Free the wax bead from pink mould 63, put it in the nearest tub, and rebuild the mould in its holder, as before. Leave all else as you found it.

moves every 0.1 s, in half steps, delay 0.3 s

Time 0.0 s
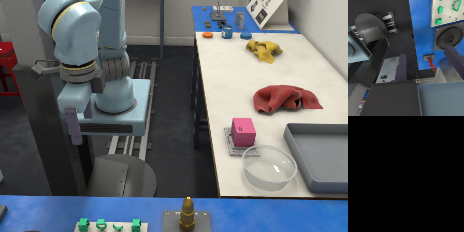C535 R460595382501600500498500400072e464536462

hold
R510502504500506500500
R523504509500516500500
R542506516500524500500
R561510523500528500500
R579514532500530500500
R592516537500532500500
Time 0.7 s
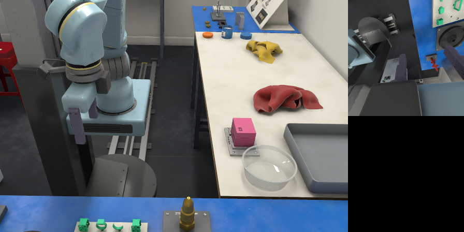C535 R465596384501600500488500401072e466535464

R596518538500534500500
R597518536500536500500
R596518538500536500500
R598520539500538500500
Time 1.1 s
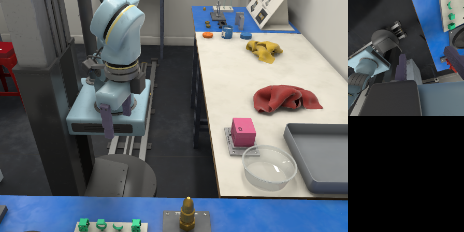C535 R484600392500600500464500407072e473534471

R596520538500540500500
R595520537500540500500
R598522539500540500500
R596522538500540500500
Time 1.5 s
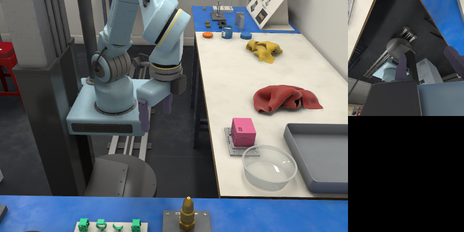C535 R505604400500600500438500421072e481534476

R596522538500540500500
R595522537501540498500
R595524537500538500500
R596526538498538499500
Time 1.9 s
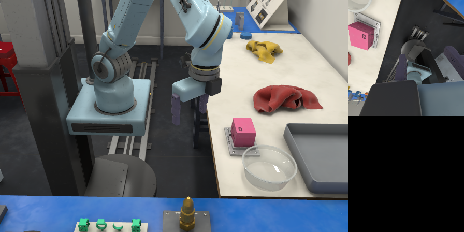C535 R526609409500600500417500444072e492538480

R595526537498536499500
R594528538501534498500e563538520
R590532536501532498500
R579532532500530500500
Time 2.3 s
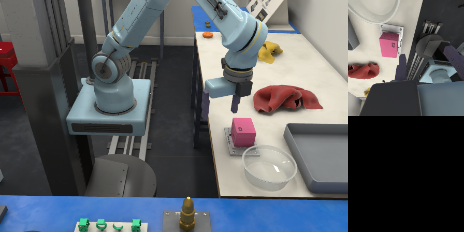C535 R547614418500600499405500470072e504543483

R561530523500526500500
R543530517500524500500
R519520507499518497500
hold
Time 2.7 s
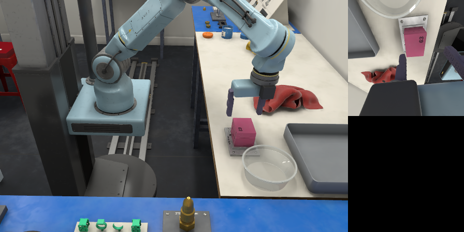C535 R564621425499600500400499493072e516552487

R500500500500500500500
hold
hold
R493506500
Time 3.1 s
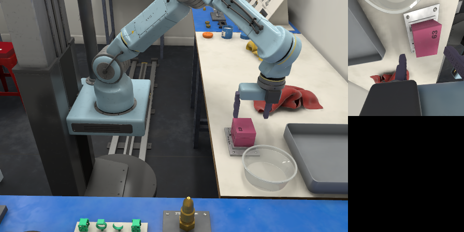C535 R567624426500600500400500501072e518554488

R483514501
R478518501
R478522501
R486528501
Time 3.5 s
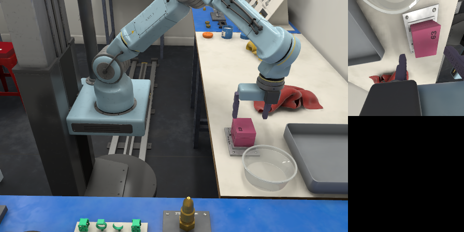C535 R565625426500600500400500501072e518553488

R493532500
R496530500
R497522501
R497512501
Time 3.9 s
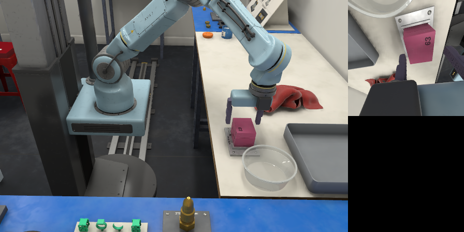C535 R562631426500600500400500501072e518553488

hold
hold
R500500500500500500479
hold
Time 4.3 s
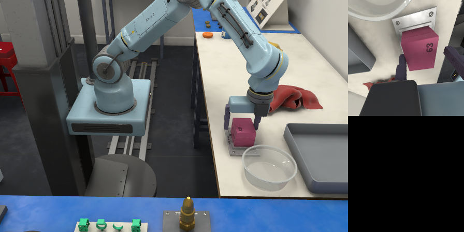C535 R561634426500600500400500501072e518554488

hold
hold
hold
R500500500500500500494
hold
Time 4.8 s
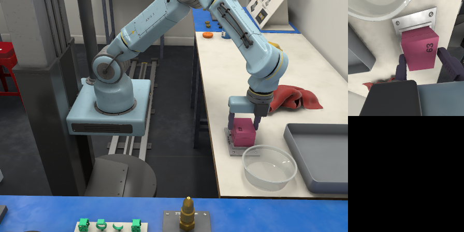C535 R561634426500600500400500501054e518554488

hold
hold
hold
R500494500
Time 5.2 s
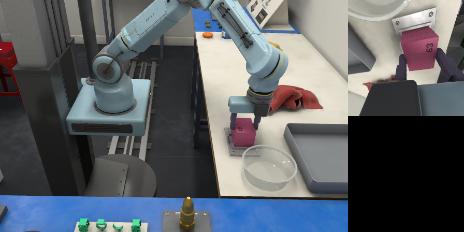C535 R561634426500600500400500501054e518554488

R500486500
R499474502
R500468504
R503470523
R504478543
R505490561
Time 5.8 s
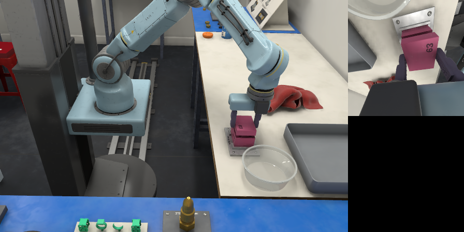C535 R561630426500600500400500501054e517552489

R506506571
R508516580
R508524587
R508530591
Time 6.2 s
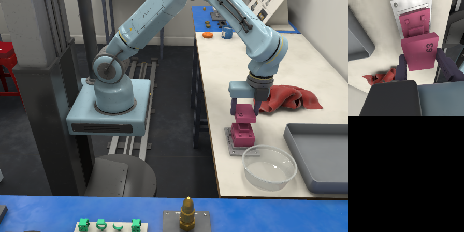C535 R562627437500600500400500501054e514548497

R508532591
R506534586e500500554
R506536579
R506534567
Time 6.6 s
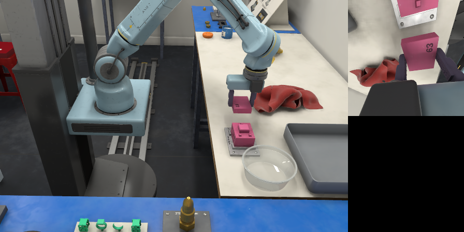C535 R563633456500600500400500501054e512546509

R506530555
R504528543
R502526532
R501518517
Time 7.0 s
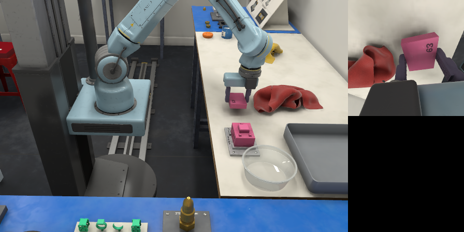C535 R565640472500600500400500501054e512547518

R500514504
R500508500
hold
hold
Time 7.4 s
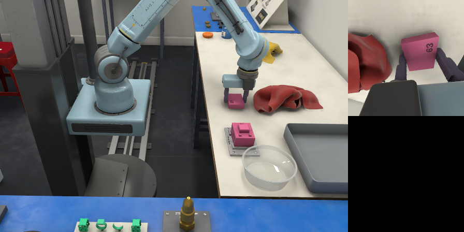C535 R565645478500600500400500501054e514548520

R500502500500500500510
hold
hold
hold
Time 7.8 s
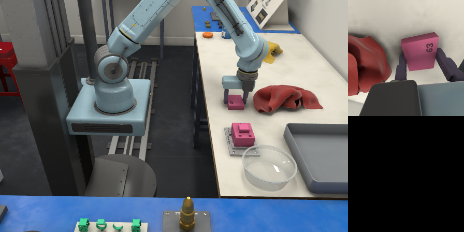C535 R565646478500600500400500501054e514548520

R502492501
R504478500
R502462489
R497448470
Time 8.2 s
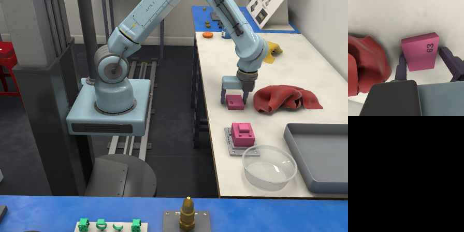C535 R565646478500600500400500501064e514548520

R492446444500500500475
R488454420
R487464406
R484472399
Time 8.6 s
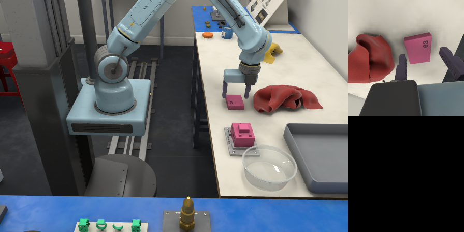C535 R565636472500600500400500501064e510545517

R485482397
R485488397
R486492400
R486496407
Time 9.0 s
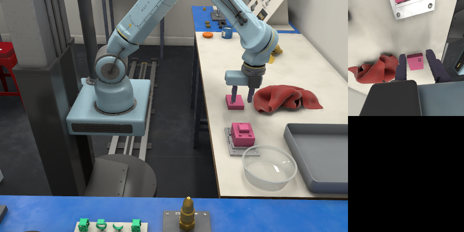C535 R562629450500600500400500501039e511545504

R490504428
R492512448
R496510472
R498504487
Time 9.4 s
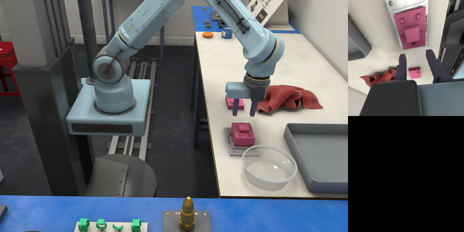C535 R559628430500600500400500501039e514550491

R499500497
hold
hold
R500508500e509506505
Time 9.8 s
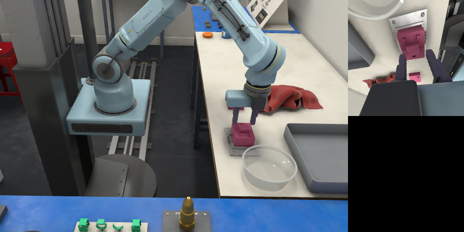C535 R559630426500600500400500501039e515551489

R500518500500502500500
R500522500
R497520501
R497516501
R499510502
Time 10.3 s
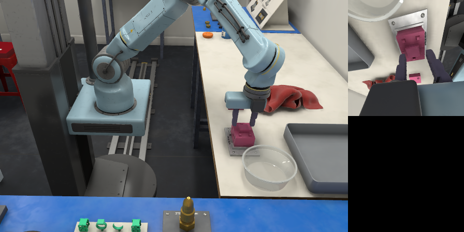C535 R559632426500600500400500502039e517552489

R498506499
hold
hold
R499500502500500500486
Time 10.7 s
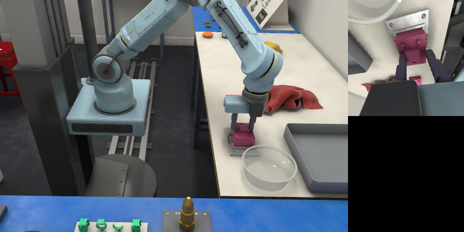C535 R558635426500600500400500502039e517553489

hold
hold
hold
R500500500500500500496
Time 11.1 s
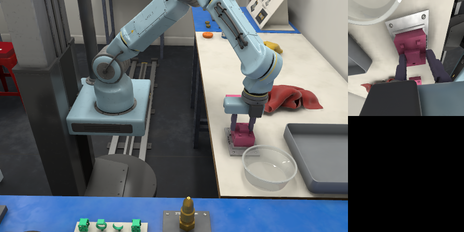C535 R558635426500600500400500502031e517553489

hold
hold
R500494500
R500484500
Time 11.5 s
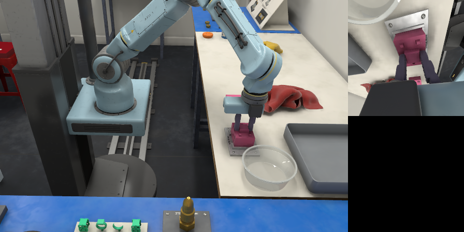C535 R558635426500600500400500502027e517553489

R500474500
R500464500
R502452501
R502446508
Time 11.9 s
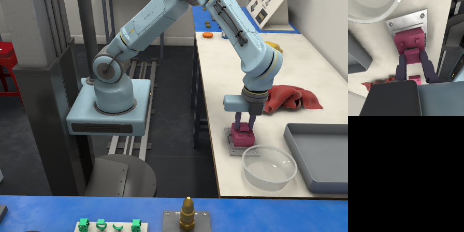C535 R558632426500600500400500502027e516552489

R505456531
R507474558
R510504576
R511528586
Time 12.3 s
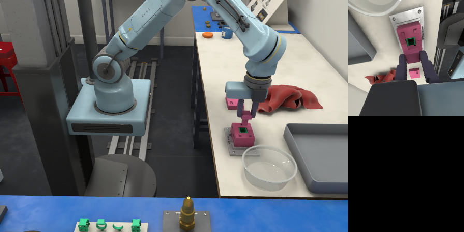C535 R558622429500600500400500502027e512548492

R512544584
R510548576
R508548564
R507544554
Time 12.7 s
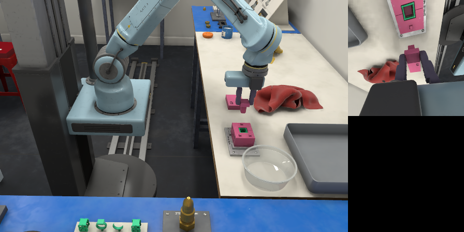C535 R560626447500600500400500501027e510545503

R506536541
R505530531
R501522517
R500516507
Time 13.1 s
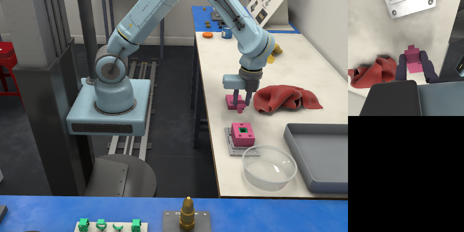C535 R562636459500600500400500501027e512546509

R500508500
hold
hold
hold
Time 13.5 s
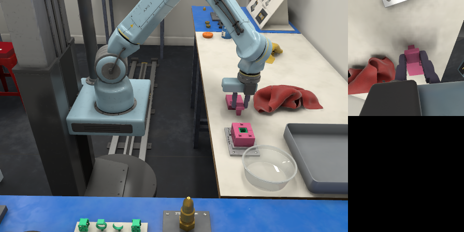C535 R562640461500600500400500501027e513546510

R500500500500500500510
hold
hold
hold
R502494501
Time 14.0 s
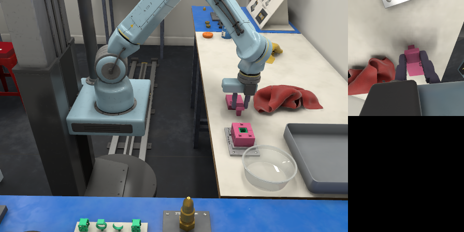C535 R562640461500600500400500501034e513547510

R504480500
R503470488
R500466465
R499470436500500500528
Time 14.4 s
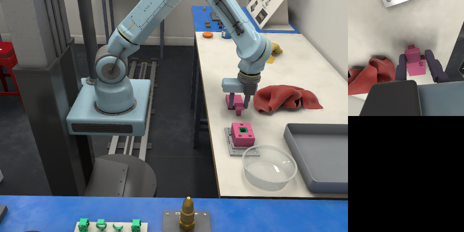C535 R562639461500600500400500501037e512546510

R497480414
R495492405
R497498409e523526446
R497502428
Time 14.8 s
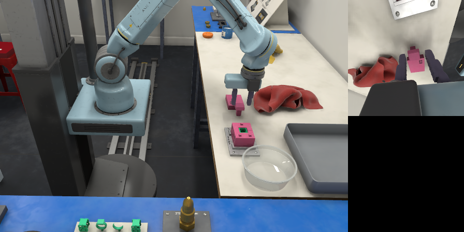C535 R563632451500600500400500501044e513547503

R498510450
R498510468
hold
hold
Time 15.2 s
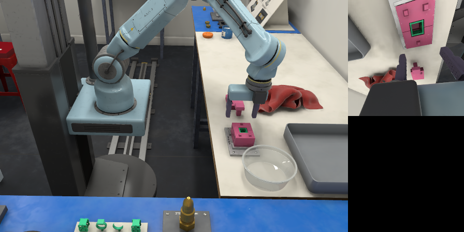C535 R562632434500600500400500501065e517551493

hold
R500500500
R500506500
R500516500
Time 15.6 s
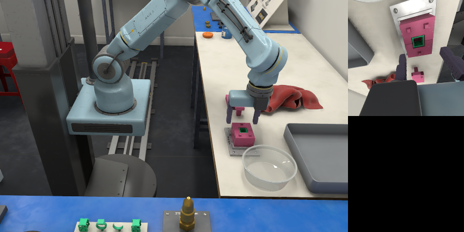C535 R562633431500600500400500501065e517552492

R500526500
R500528500
R498524499
R496516500
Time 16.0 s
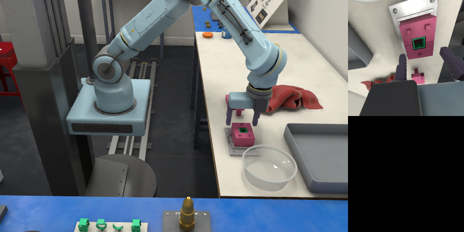C535 R562636431500600500400500501065e518553492

R497508501
hold
R500502500500500500487
hold
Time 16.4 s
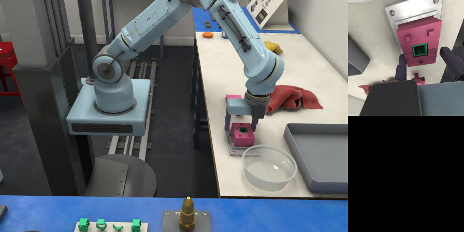C535 R562639431500600500400500502065e519554491

hold
hold
R500500500500500500495
hold
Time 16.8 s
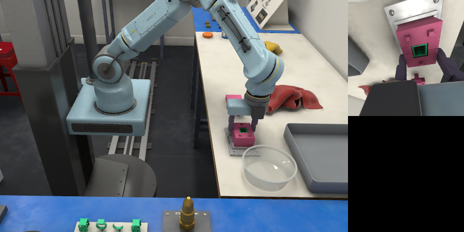C535 R561640431500600500400500502054e519554491

hold
hold
R500492500
R501482503
R502476515
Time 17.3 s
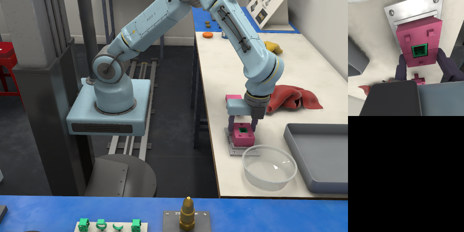C535 R561640431500600500400500502054e519554491

R505478531
R506490551
R508504564
R509520562
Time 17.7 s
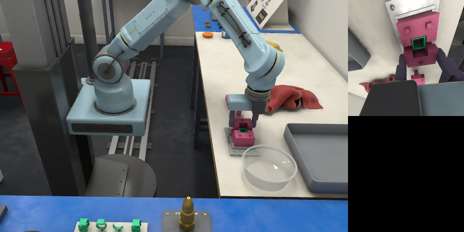C535 R562635434500600500400500502054e517552494

R507532549
R505540534
R501538517
R500528507
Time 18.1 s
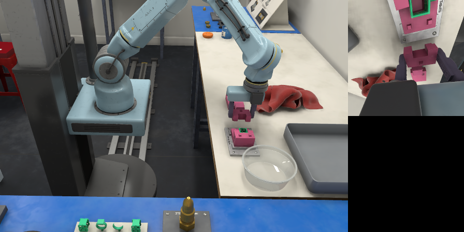C535 R564639447500600500400500502054e517550502

R500516500
R500508500
R500504500
hold
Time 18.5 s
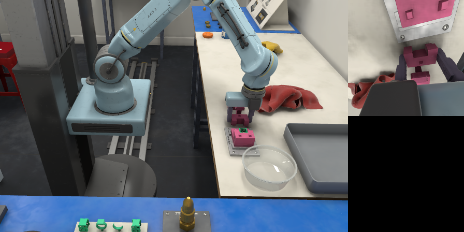C535 R564645449500600500400500502054e519552502

hold
R500502500500500500510
hold
hold
hold
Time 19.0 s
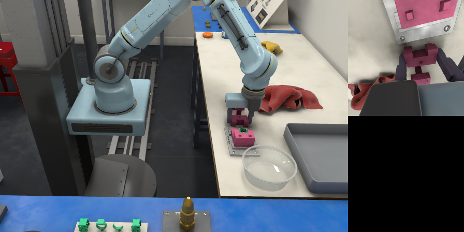C535 R564646449500600500400500502054e519552502

R500494500
R503482499
R504468498
R502454497
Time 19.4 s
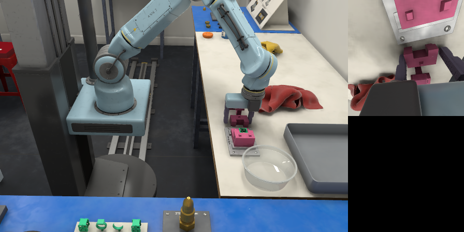C535 R564646449500600500400500502064e519552502

R495450478500500500469
R484456450
R479468431
R477480427
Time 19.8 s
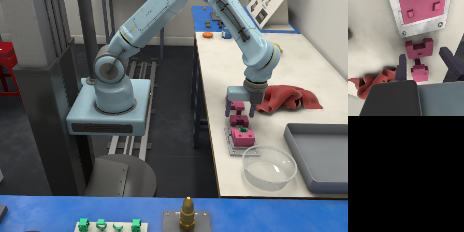C535 R564637447500600500400500502064e516549502

R479494438
R484504453
R491508473e508510486
R497506489
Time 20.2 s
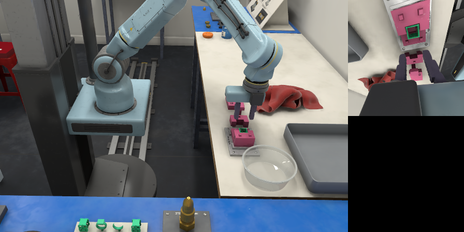C535 R559632432500600500400500502033e515550493

hold
hold
R500510500
R500520500500502500500
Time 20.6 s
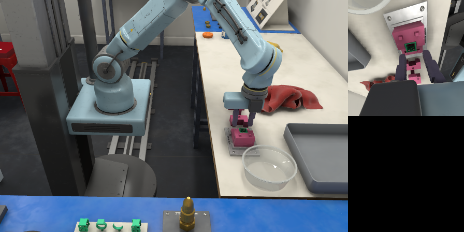C535 R558633429500600500400500502033e516551491

R500524500
R497522501
R497516501
R497512501
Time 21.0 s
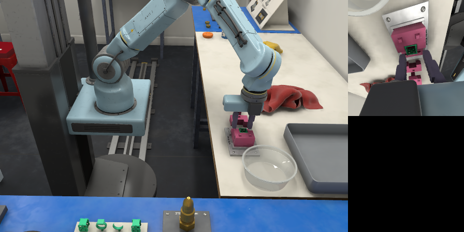C535 R558636429500600500400500502033e517552490

hold
hold
R498498499500500500488
hold
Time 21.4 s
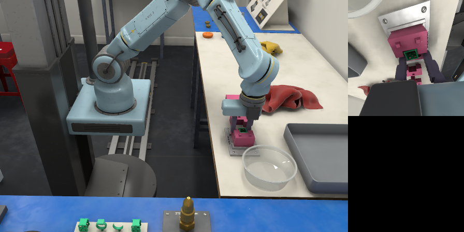C535 R558639429500600500400500502033e518553490

R500500500
R500500500500500500496
hold
hold
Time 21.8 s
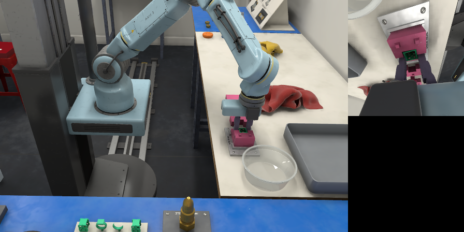C535 R557639429500600500400500502023e518553490

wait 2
R501498505
R501494510
R502480508
R502466501
R505454489
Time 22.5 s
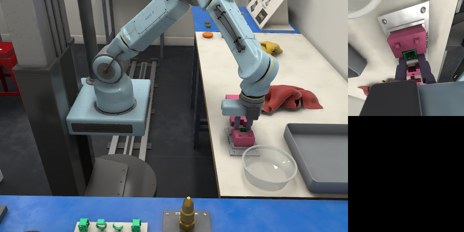C535 R557639430500600500400500502022e517552491

R508450472
R513456447
R518468429
R524482411
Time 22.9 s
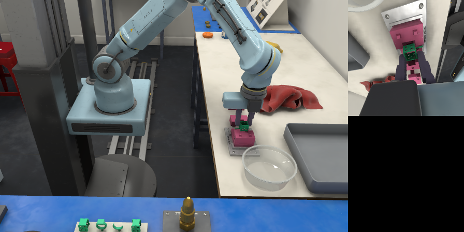C535 R558630428500600500400500502022e515551490

R524496402
R524512407
R520522421
R514526446
